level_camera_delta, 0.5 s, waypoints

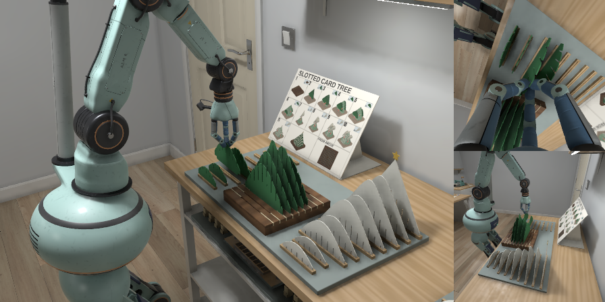R -35 650 1421, 0 100 0, 86 0 50, 0, tips 0 -9 147, 6 5 146, -6 4 147. Base. Camera 797, -2 43 90, 100 5 0

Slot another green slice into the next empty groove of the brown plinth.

R516458399502500498500t500510495i491494494m511492492
